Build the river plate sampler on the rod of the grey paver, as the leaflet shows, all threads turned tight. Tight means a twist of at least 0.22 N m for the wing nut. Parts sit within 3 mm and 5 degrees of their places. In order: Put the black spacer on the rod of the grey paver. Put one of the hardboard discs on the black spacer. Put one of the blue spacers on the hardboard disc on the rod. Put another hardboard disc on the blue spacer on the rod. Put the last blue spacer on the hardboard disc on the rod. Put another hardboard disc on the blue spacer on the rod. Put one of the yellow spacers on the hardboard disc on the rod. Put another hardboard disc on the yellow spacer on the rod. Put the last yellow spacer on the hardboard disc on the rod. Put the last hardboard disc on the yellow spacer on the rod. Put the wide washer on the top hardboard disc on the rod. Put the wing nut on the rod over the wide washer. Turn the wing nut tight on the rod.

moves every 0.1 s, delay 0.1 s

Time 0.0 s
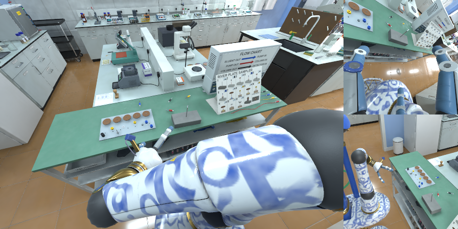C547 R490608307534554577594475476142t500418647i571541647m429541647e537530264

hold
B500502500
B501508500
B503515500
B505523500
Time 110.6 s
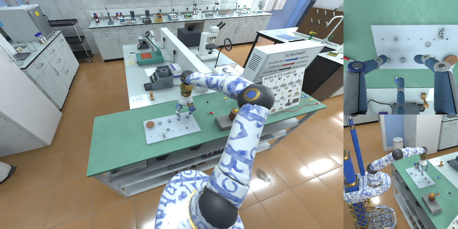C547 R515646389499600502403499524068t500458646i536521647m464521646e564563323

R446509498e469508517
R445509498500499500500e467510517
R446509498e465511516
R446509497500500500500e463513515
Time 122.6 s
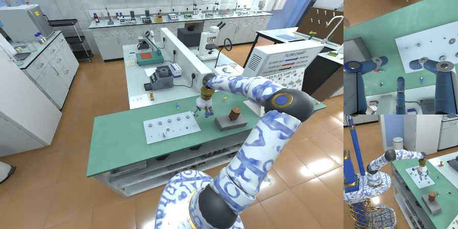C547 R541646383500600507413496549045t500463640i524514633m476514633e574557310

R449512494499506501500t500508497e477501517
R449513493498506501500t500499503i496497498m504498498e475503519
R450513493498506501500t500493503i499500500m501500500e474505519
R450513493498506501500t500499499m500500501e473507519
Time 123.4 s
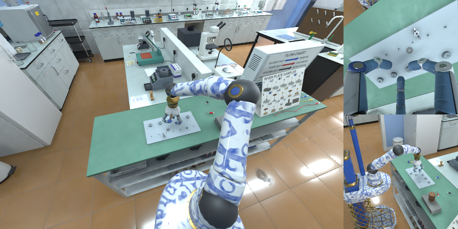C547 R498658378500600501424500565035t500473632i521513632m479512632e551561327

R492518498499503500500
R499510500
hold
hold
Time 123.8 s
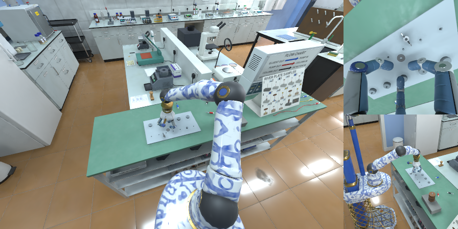C547 R492666377500600500427501569034t500475632i522513633m478512632e547566331

hold
R500500500
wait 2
R500506499
R499513498
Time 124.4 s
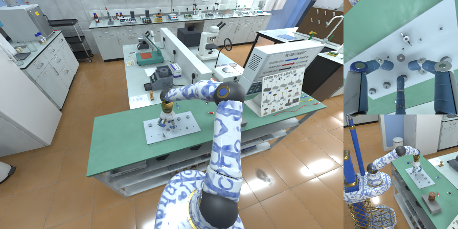C547 R493667377500600500427500569035t500475632i522513633m478512632e547566331

R499518499
R499520499
R500520499
R500517499
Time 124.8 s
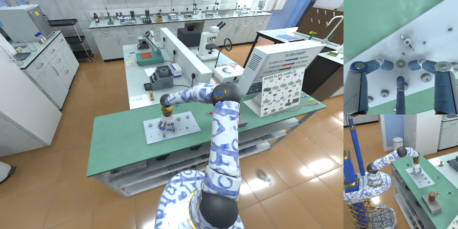C547 R492675377500600500427500569035t500475632i522513633m478512632e545569333

R500512500
R500507500
hold
hold
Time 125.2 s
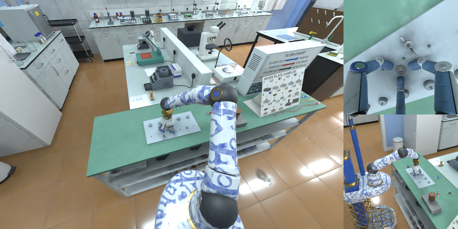C547 R492679377500600500427500569035t500475632i522513632m478512632e545571335

Rt500503500i498499500m502499500
Rt500505500i496498500m504498500
Rm504498500
Rt500504500i496498500m504498500
Rt500503500i496498500m504498500
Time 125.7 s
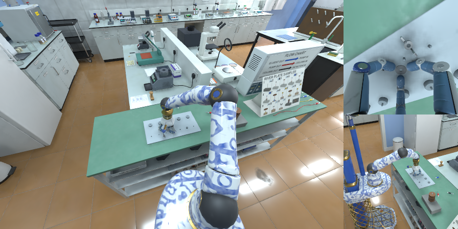C547 R492679377500600500428500569027t500479632i519511632m481511632e545571335

Rt500503500i496498500m504498500
Rt500503500i496497500m504498500
Rt500503500i496497500m504498500
Rt500504500i496497500m504498500
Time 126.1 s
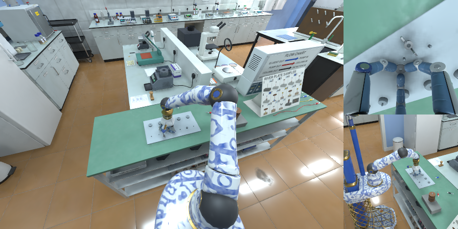C547 R492679377500600500428500569018t500482632i515509632m485509633e545571335

Rt500500499i498499498m502499498
Rt500502497i496497496m505497496
hold
R500500500t500503498m505498497
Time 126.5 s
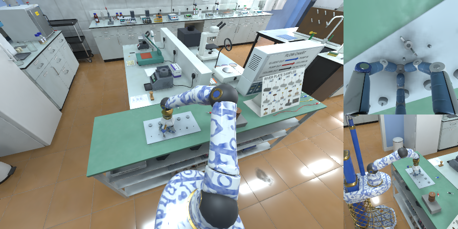C547 R492679377500600500427500569018t500482632i515508632m485508632e545571335

R500497500i496498498
R500494500
R500492500
R500490500
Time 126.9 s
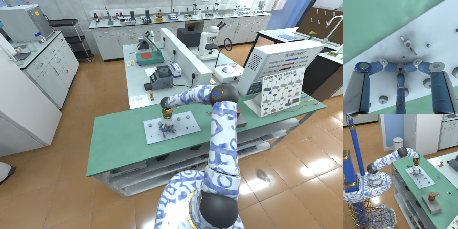C547 R492678377500600500427500569018t500482632i515508632m485508632e545571335

R500486500e505495496
R501481500
R509472502500499500500
R517464503500498500500
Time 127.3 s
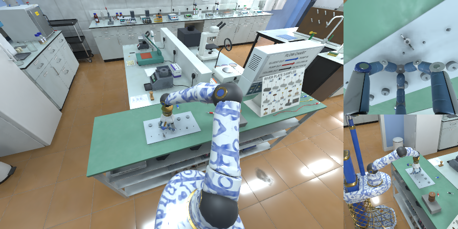C547 R493671377500600500427500569018t500482632i515508633m486508632e546568333

R532468504500496500500
R544477506500494500500e530490483
R549482507499494500500
R551483508499494500500
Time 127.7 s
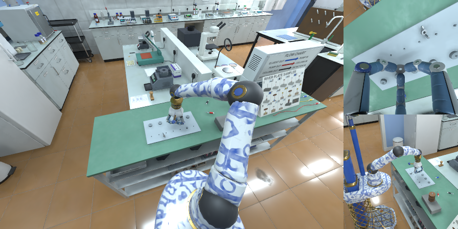C547 R508658379500600500423500563018t500482632i515509633m486508632e555561325

R551484508500493500500
R551484507500493499500e526499484
R550484506500494499500t500502499i495497497
R550485507500494500500
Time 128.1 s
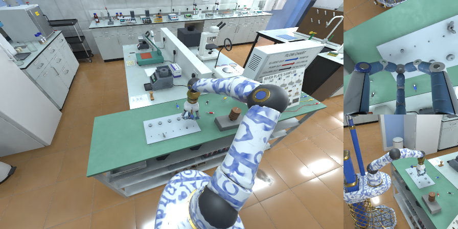C547 R530651382500600500417500555018t500482632i515509633m486508632e567559318

R551484507500494500500
R552485507499494499500
R550485507499494499500e517506491
R550484507500494499500e517507492
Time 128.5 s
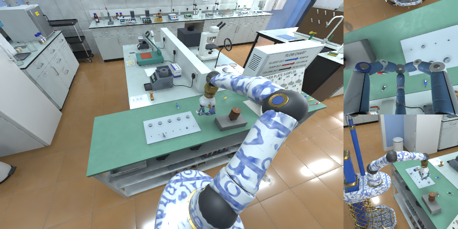C547 R552644385499600500412499547018t500482632i515508633m485508632e576560311

R551484506500493499500e515507493
R550485506500493499500e513508496
R551486507500494499500e512510499
R551487507500494499500e510512501
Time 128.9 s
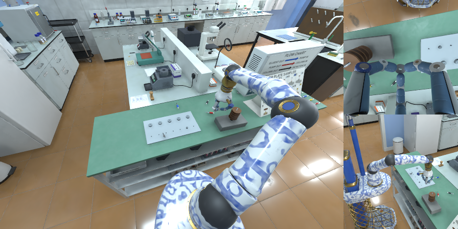C547 R574637388499600500407499538018t500482632i515508633m485508632e583563308

R551490507500494499500e509515504
R551495507500494499500e508517507
R546500506500494499500e508518509
R537504505500495499500
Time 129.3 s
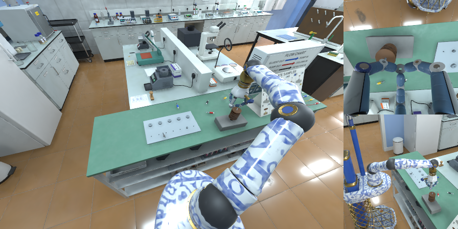C547 R596633391499600500404499529018t500482632i515508633m485508632e588570310

R522509504500496499500
R508512502
R501509501
R500503500500500499500
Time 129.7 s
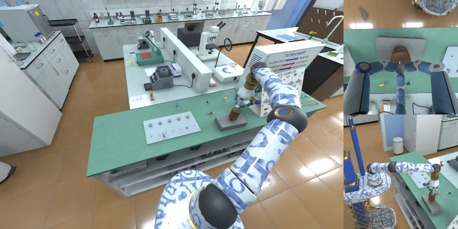C547 R604637392499600500403499524018t500482632i515508633m485508632e590576313

hold
hold
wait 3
R499502500
R499505500500500501500
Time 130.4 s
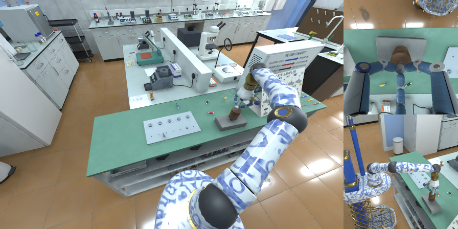C547 R604638392500600500403500524018t500482632i515508633m485508632e590576313

R500506500
R500505500
R500503500
hold
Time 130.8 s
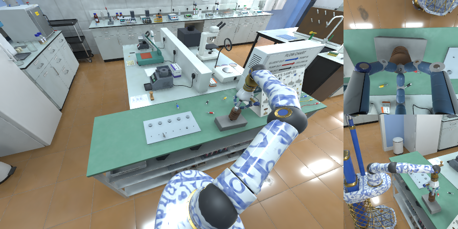C547 R604640392499600500403499524018t500482632i515508633m485508632e590577313

hold
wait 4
R500505500
R500509500
R500509500
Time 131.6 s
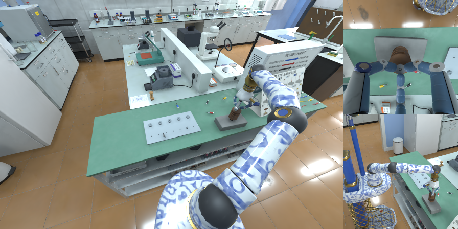C547 R604641393499600500403499524018t500482632i515508633m485508632e590577313

R500506500
R500503500
hold
Rt500502499i495497496m504497497
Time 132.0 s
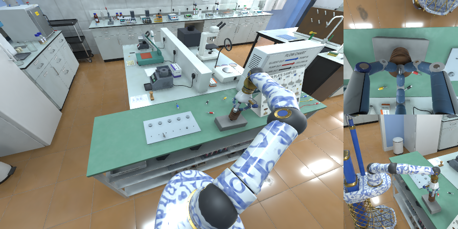C547 R604644393499600500403499524018t500482632i515508633m486508632e591578313

hold
Ri496498497m503498498
Rt500501499i499499499m501500499
R500499500t500499500i501500500m500501500
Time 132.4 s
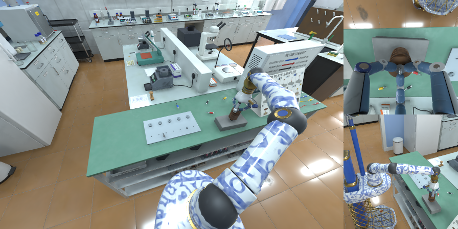C547 R604644393499600500403499524018t500482632i515508632m485508632e591578313

R500498500i502501500m499501500
R500497500t500497500m498501500
R500491500t500495500i505503500m495503500
R498484499t500494500i506504500m493504500
